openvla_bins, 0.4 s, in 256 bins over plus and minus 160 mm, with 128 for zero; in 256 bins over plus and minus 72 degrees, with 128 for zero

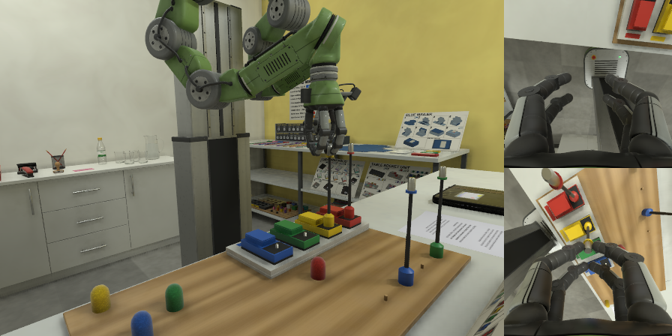R 162 -44 668, 3 99 16, 27 15 -95, 10, tips 18 -12 146, 18 14 146, -18 8 146, -18 -7 147. L 227 -104 965, 3 99 17, -72 14 -68, 49, tips 18 33 147, 18 -32 147, -18 -32 147, -18 32 147. Base. Camera 1057, -3 -99 -17

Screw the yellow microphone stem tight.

136 129 120 125 43 114 43 128 124 129 128 132 129 128 135 128 128 120 128 128 128 128 128 128 128 100 128 128 128 128 128 128 128 128 128 128 128 128 128 128 128
